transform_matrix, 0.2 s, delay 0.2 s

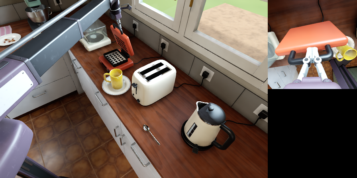R 222 1015 305, 13 10 -99, 60 -80 0, 0. Camera 508 31 815, -13 65 -75, 98 18 -1
matrix: 0.789 0.601 0.129 0.222 0.593 -0.799 0.099 1.015 0.162 -0.002 -0.987 0.305; gripper: 0.000

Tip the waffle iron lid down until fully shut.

matrix: 0.789 0.601 0.128 0.173 0.593 -0.800 0.098 0.966 0.162 -0.001 -0.987 0.305
